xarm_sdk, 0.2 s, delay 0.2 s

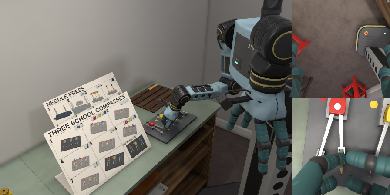R 387 -184 56, 27 -26 -93, -68 -73 0, 0, tips 1 0 133, 19 13 106, -19 13 106, -19 -13 105. L 352 449 468, 0 0 -100, 0 -100 0, 112, tips 19 66 131, 19 -66 131, -19 -66 131, -19 66 131. Base. Camera 622 794 814, -12 -85 -51, -98 17 -5
right.set_servo_cartesian([387.4, -183.8, 56.5, 179.8, -22.0, -42.7])
right.set_gripper_position(0)
right.move_thumb(1.1, -0.4, 132.7)
right.move_index(18.6, 12.7, 105.5)
right.move_middle(-18.6, 12.7, 105.6)
right.move_ring(-18.6, -12.7, 105.4)
left.set_servo_cartesian([351.5, 448.6, 468.2, 179.9, 0.1, 0.0])
left.set_gripper_position(850)
left.move_thumb(18.6, 66.1, 131.1)
left.move_index(18.6, -66.1, 131.0)
left.move_middle(-18.6, -66.1, 131.0)
left.move_ring(-18.6, 66.1, 131.0)
base.move(0.0, 0.0, 0.0)

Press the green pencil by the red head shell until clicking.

right.set_servo_cartesian([387.0, -202.2, 76.0, 180.1, -23.0, -43.8])
right.move_thumb(1.1, 0.7, 132.7)
right.move_index(18.6, 13.2, 106.2)
right.move_middle(-18.6, 12.2, 105.1)
right.move_ring(-18.6, -12.2, 105.8)
left.set_servo_cartesian([351.6, 448.5, 468.0, 179.9, 0.1, 0.0])
